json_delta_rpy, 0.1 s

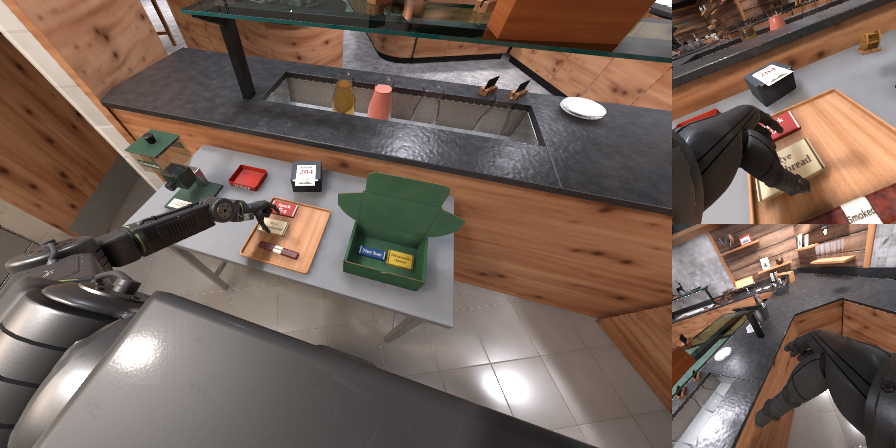R 479 -374 1445, 82 9 -57, 3 -99 -10, 81, tips 13 -10 103, 18 89 104, 3 90 105, -11 90 102, -24 88 86. L 479 364 864, 2 -40 -92, -100 -4 0, 48, tips 13 3 104, 13 -81 105, 5 -36 62, -8 -34 55, -18 -32 50. Base. Head 17 56. Camera 120 22 1502, 53 17 -83, 30 -95 0

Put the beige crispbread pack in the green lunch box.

{"left": {"grip": 0.61}}
